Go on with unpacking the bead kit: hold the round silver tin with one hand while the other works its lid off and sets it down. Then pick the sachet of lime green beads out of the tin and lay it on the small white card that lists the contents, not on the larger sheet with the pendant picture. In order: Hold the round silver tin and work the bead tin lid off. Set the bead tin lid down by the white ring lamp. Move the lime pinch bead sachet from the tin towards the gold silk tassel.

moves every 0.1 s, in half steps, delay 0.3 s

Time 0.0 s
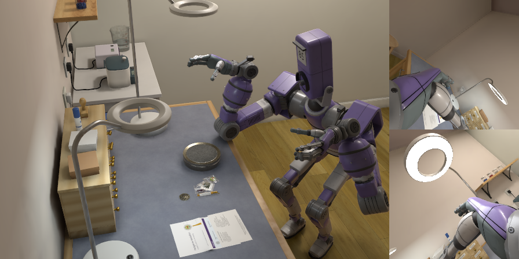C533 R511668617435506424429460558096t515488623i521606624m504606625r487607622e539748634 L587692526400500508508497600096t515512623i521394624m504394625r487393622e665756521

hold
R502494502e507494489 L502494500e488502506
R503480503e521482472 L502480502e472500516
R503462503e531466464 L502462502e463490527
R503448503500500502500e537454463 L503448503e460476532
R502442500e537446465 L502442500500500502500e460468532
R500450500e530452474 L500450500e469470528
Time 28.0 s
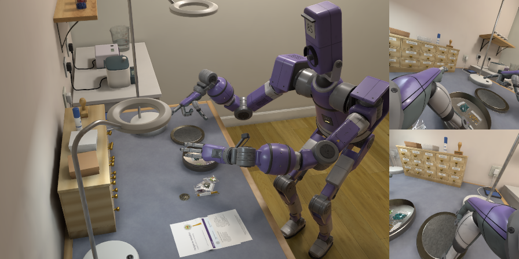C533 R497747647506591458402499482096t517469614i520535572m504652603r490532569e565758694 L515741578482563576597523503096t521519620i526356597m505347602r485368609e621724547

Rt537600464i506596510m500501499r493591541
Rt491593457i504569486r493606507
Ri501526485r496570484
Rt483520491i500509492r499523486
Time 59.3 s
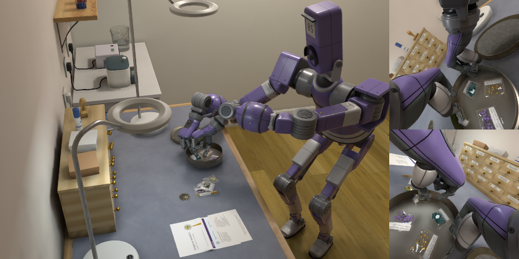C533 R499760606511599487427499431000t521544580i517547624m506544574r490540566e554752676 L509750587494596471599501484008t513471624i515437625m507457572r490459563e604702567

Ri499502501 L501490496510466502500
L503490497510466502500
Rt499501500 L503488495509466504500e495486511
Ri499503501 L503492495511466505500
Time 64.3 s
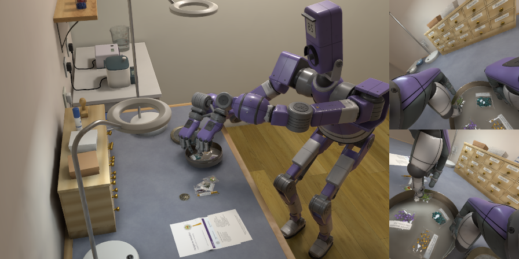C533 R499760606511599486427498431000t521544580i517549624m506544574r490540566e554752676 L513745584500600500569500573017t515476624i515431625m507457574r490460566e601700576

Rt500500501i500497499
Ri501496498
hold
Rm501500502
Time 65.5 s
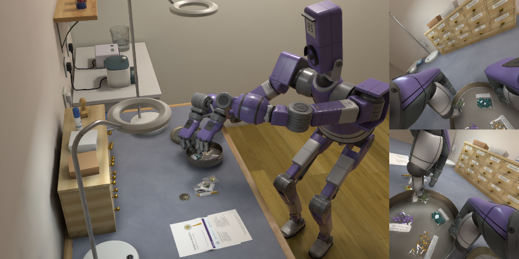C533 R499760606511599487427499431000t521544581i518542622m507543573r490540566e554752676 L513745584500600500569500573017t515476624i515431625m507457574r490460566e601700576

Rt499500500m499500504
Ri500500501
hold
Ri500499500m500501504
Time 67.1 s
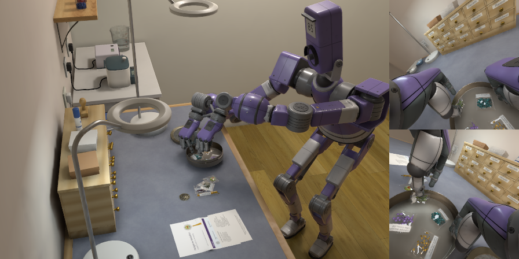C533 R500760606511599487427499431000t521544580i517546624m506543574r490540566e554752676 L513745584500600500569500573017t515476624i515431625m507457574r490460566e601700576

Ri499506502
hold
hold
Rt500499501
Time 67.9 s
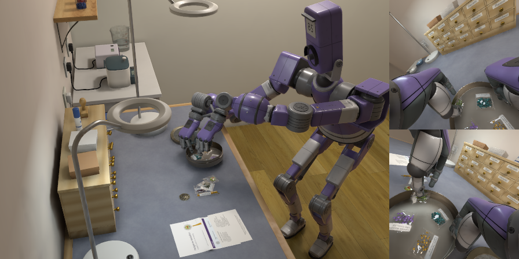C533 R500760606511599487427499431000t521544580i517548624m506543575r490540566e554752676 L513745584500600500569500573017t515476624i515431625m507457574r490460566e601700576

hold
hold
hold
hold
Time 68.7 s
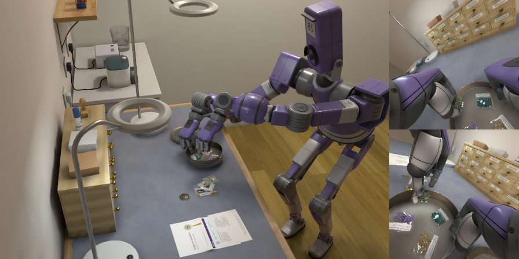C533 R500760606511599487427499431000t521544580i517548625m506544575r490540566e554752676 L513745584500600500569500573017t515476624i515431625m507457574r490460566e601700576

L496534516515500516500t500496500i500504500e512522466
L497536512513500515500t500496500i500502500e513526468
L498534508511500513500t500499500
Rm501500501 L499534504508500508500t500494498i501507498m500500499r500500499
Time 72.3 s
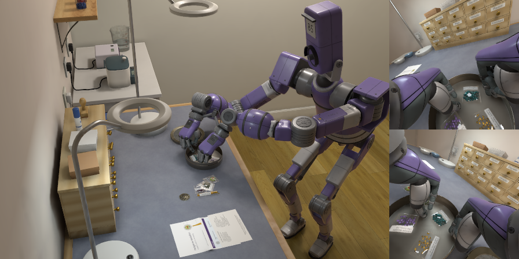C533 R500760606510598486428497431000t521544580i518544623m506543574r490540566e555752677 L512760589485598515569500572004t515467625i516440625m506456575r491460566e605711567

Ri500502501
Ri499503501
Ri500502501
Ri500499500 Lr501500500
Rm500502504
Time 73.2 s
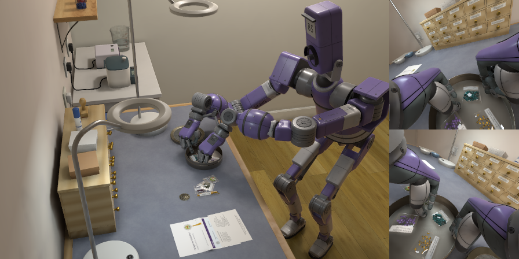C533 R500760606510598486428497431000t521544580i517548624m506543574r490540566e555752677 L512760589485598515569500572004t515467625i516440625m506456575r490460566e605711567

Rm500501505
hold
hold
Rm499501505
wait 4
Lr500500499
hold
hold
hold
Rt498499501
hold
hold
Rm501501505
hold
Lr500501500
Rt499499501
hold
hold
Lr500499500
Rm499501505
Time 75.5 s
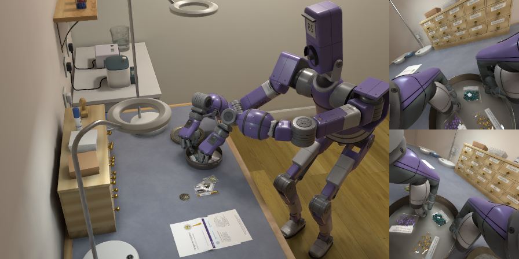C533 R500760606510598486428497431000t521544580i517548624m507543574r490540566e555752677 L512760589485598515569500572004t515467625i516440625m506456574r490460566e605711567

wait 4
Lr501500500
hold
Rm499502504
Rt499498501
Ri500500499
hold
Ri500498499
Ri500501501
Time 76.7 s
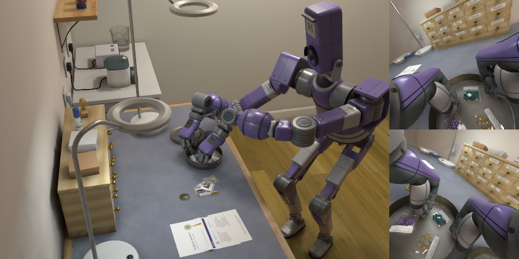C533 R500760606510598486428497431000t521544580i517548624m506543574r490540566e555752677 L512760589485598515569500572004t515467625i516440625m506456574r490460566e605711567

Ri500499500
hold
Rt499499501i501496499m501501504
Ri501497499 Lr499500500
Ri500501500
Ri499503501
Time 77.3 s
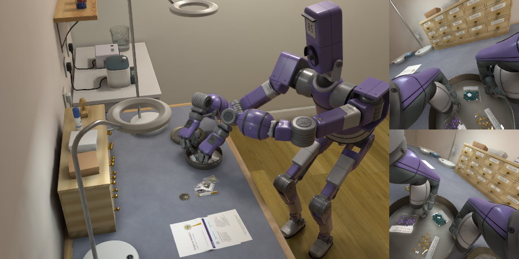C533 R500760606510598486428497431000t521544580i518545623m505544574r490540566e554752677 L512760589485598515569500572004t515467625i516440625m506456574r490460566e605711567

Ri499505502
Lr501500500
Rm500500504
hold
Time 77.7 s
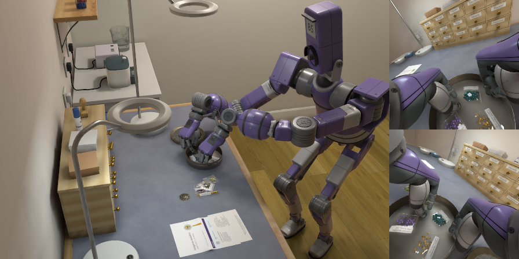C533 R500760606510598486428497431000t521544580i518544623m507544574r490540566e554752677 L512760589485598515569500573004t515467625i516440625m506456574r489460566e605711567

Rm499500504
hold
Rt499500501
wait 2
Rm500501503
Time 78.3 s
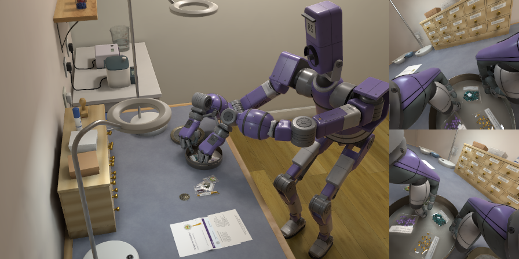C533 R500760606510598486428497431000t521544581i517547624m506543574r490540566e554752677 L512760589485598515569500572004t515467625i516440625m506456574r490460566e605711567

Ri499501500
hold
hold
Ri499503501
hold
Ri499503501m501500503
Ri499503501
hold
Rt499500500
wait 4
Rm499500502
Ri500501500
Ri500500499
Rt499499500
Ri499503501
Ri500499500
Ri499502501
Rt499500500i500496499
Ri500499500 Lr500499500
Ri501497499
Ri500501500
Ri499503501 Lr500500501
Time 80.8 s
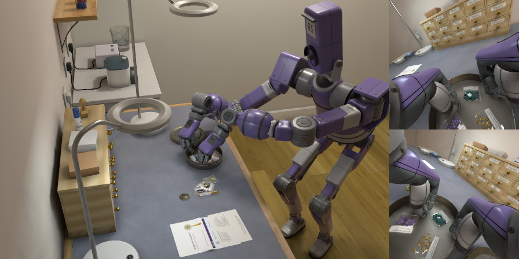C533 R500760606510598486428497431000t521544580i518545623m506543574r490540566e554752677 L512760589485598515569500572004t515467625i516440625m506456574r490460566e605711567

Ri499504502
Ri499504502
Ri500502501
Rm500499503
Ri500499500
hold
Rm500500502
hold
hold
hold
hold
Rt499501500
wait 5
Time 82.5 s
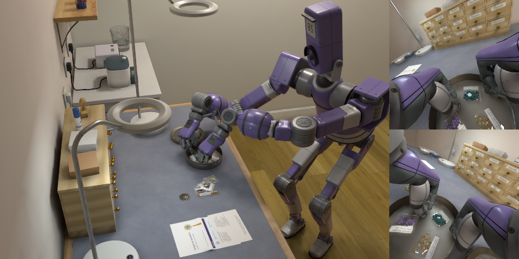C533 R500760606510598486428497431000t521544580i517547624m506544574r490540566e554752677 L512760589485598514569500573004t515467625i516440625m506456574r490460566e605711567

hold
Rt500499500
Rm500501502
hold
hold
Rm500500502
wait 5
Rt499499501m500500503
hold
hold
R500498500 L500496500500502500500t500503500i500497500
R502484498503500497500 L500480500498504500500t500508500i499491500
R505476495499498494500 L498472500494512499500t500513500i499486500
R512472494496496491500m500500499 L500474502488522497500
R519476490492496488500t501501499 L500480500485528495500i500494500
R524482485489494485500m500500498 L498480498485532495500e502476492
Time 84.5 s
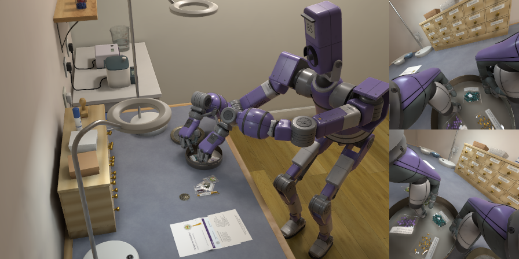C533 R500758606512598486428499430000t520544581i517548624m506543576r490540566e554752676 L512758589486598514570500571012t515472625i515434625m506456574r490459567e605710566

R531490482487492485500 L499480494485532495500
R535498479487490485500 L502478490483534492500
R533508481487490485500 L503482488485534493500
R528512484489492485500 L501484486485534493500
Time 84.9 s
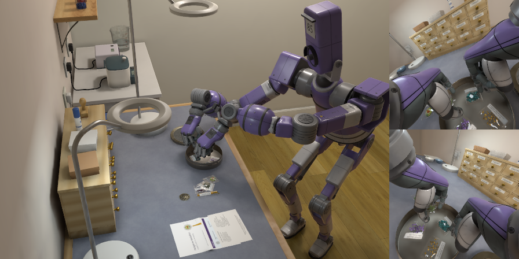C533 R504754604520596481431500428000t521544580i517548624m506543575r490540566e553751674 L512754589491599508582502557024t515480625i515426625m506456574r490459567e605706565

R523518487489492485500 L502486484485532493500
R519522490490494488500 L503486486487532493500
R510526494 L503488486489530495500
R503524497 L503490488489526495500
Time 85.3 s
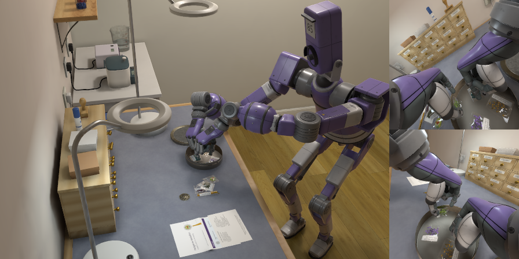C533 R512755599533591473436500423000t521544580i517548624m506543574r490540566e555754672 L513749585498600497595503531024t515480625i515426626m506456574r490459567e606702563

R500522500 L502492490491518496500
R500518500 L500494492495514497500
R500512500 L502492490
R500514500 L503492488498502500500
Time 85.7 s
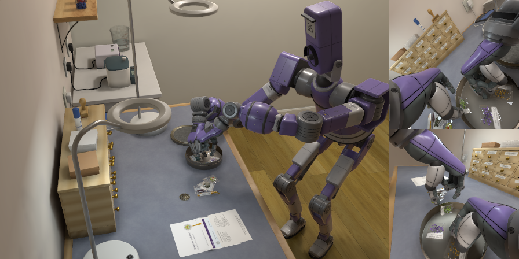C533 R514760598537588471438500422000t521544580i517548624m506543574r490540566e558756672 L514747582500599488599501511024t515480625i515426626m506456574r490459567e607701561

L500496490
R502514502 L499500496
hold
hold
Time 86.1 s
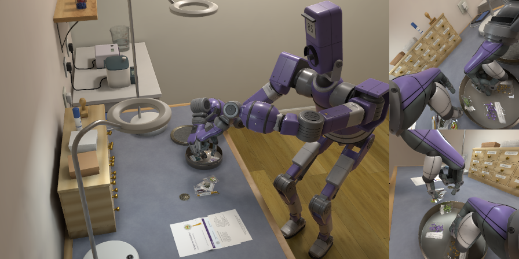C533 R513761598536588470438499422000t521544580i518546624m506543574r490540566e559757672 L514745580501599486600500506024t515480625i515426626m506456574r490459567e608700560

R502490502504498501500 L496504509494500499500t500503500i500497500
R497468505505496503500i499503501 L494508519484500498500
R475460519510494512500 L492516525476502499500
R460470532514492520500 L495522521470502497500
R456484533514492520500 L496532516468502497500
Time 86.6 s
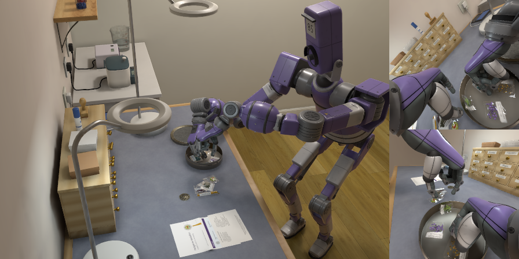C533 R514760598537589471438500422000t521544580i517547624m506543574r490540566e558757672 L514745580501599484600500506025t515481625i515425626m506456574r490459567e607700561

R461496528511492515500i500499500 L498534510470502497500
R473506521508494512500 L499532504478502499500e490524524
R485510513506496510500 L499526504484500500500e496528518
R492508506 L500522502492500500500e498524510
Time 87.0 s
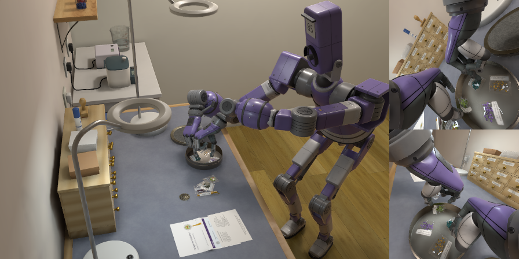C533 R507754604528594480442500418000t521544580i517549625m506543574r490540566e552750674 L513750584502594465600499505028t515483625i515423626m506456574r490459567e604700569

R498502502 L500516502e499518504
L500510498
hold
hold
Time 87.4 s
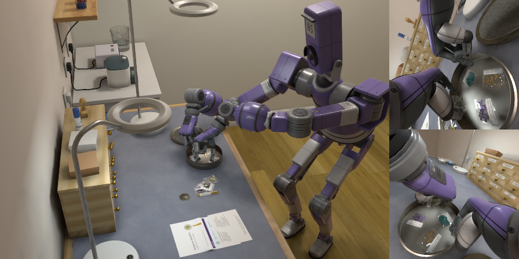C533 R502756607522596486445500417000t521544580i517547624m506543574r490540566e551748676 L512755584503588453600500505028t515483625i515423626m506456574r490459567e602705573

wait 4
L502498500
hold
L500500500
hold
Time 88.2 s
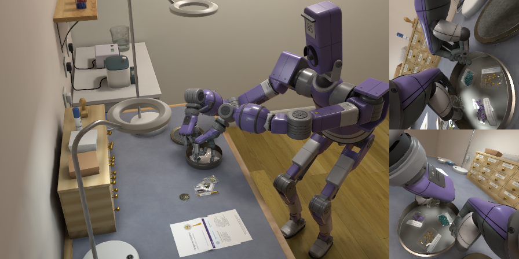C533 R502755607522596485445500417000t521544580i517547624m506543574r490540566e551748676 L513757584503588453600500505028t515483625i515423626m506456574r490459567e602706573

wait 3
L501508496
L501514494
L502516492
L499512494
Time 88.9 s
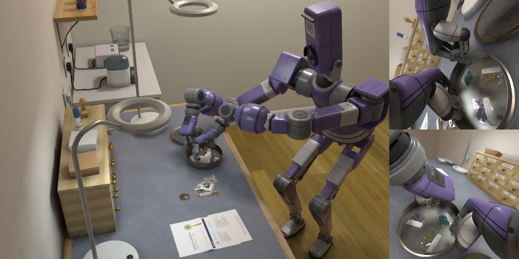C533 R502756607522596485445500417000t521544580i517547624m506543574r490540566e551748676 L513756584503588453600500505028t515483625i515423626m506456574r490459567e602706573

L499508494
L501504496
hold
L500500498
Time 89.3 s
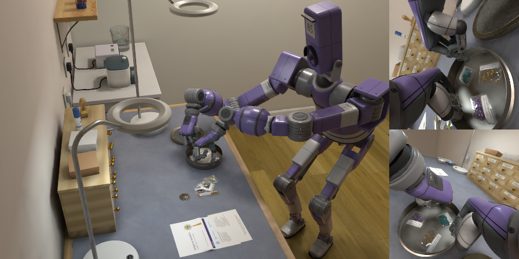C533 R502755607522596485445500417000t521544580i517547624m506543574r490540566e551748676 L513759583503588453600500505028t515483625i515423626m506456574r490459567e603708572

hold
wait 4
Lt500495500i500504500
Lt500494500i500505500
Lt500494500i500505500
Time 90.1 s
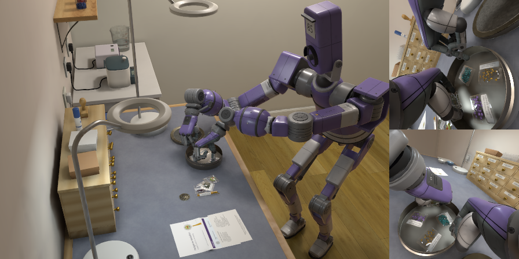C533 R502756607522596485445500417000t521544580i517547624m506543574r490540566e551748676 L513760582503588453600500505028t515483625i515423626m506456574r490459567e603708572

Lt500495500i500506500
Lt500495500i500506500
Lt500495500i500506500
Lt500495500i500506500
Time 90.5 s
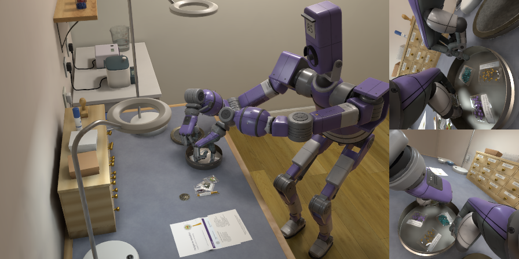C533 R502756607522596485445500417000t521544580i517547624m506543574r490540566e551748676 L513760582503588453600500505021t515478625i515427626m506456574r490459567e603708572

Lt500495500i500506500
Lt500495500i500507500
Lt500494500i501507500
Lt500494500i501507500
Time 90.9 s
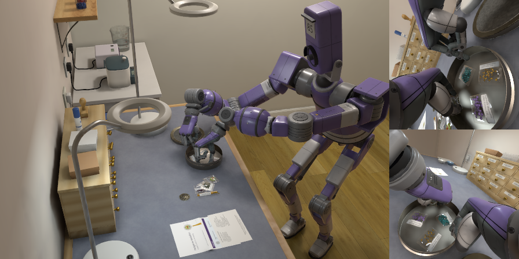C533 R502756607522596485445500417000t521544580i517547624m506543574r490540566e551748676 L513760582503588453600500505011t515472625i515435626m506456574r490459567e603708572

Lt500494500i501507500
Lt500494499i501507499
Lt500493499i501508498
L500502498t500494499i501507498
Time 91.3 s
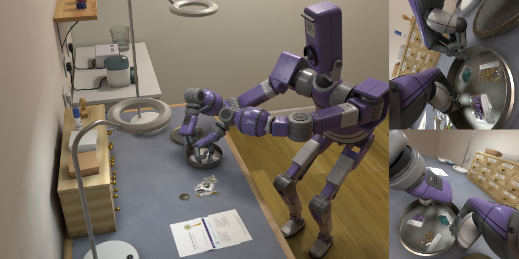C533 R502756607522596485445500417000t521544580i517547624m506543574r490540566e551748676 L513760582503588453600500505001t515466625i516442626m506456574r490459567e603708572

Lt500495500
Lt500495500
Lt500494499
Lt501493499
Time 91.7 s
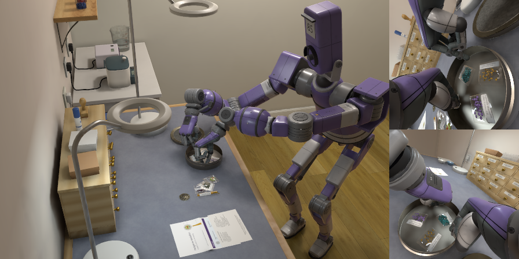C533 R502756607522596485445500417000t521544580i517547624m506543574r490540566e551748676 L513760582503588453600500505000t515460625i517449625m506456574r490459567e603708571

hold
Lt501495498i500503499r500500499
Lt501491496i501508497m500500498r500500498
Lt502487495i502512496m500500497r500500497
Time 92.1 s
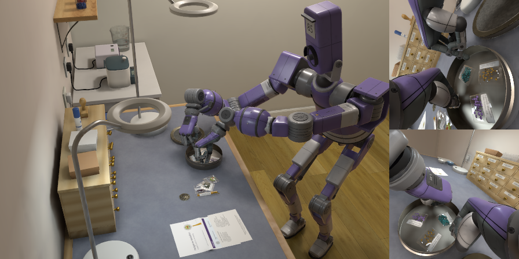C533 R502756607522596485445500417000t521544580i517547624m506543574r490540566e551748676 L513760582503588453600500505000t514459625i517449625m506456574r490459567e603708571

Lt502486495m500500497r500500497
Lm500500497r500500497
Li502512495m500500497r500500497
L500500498m500500497r500500497
